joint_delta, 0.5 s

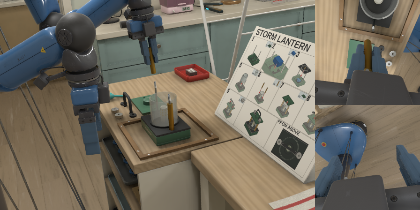R joints 27 -13 128 0 -114 -27, 312 -334 160, 1 0 -100, 0 -100 1, 94. L joints -26 13 108 0 -115 -49, 469 28 206, 9 -4 -99, -96 -26 -8, 14. Torso joints 841. Base. Camera 404 -1068 539, 6 91 -40, 99 -10 -8

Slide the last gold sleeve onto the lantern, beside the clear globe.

R500499501500500500500 L471523472500501529486 B500500500
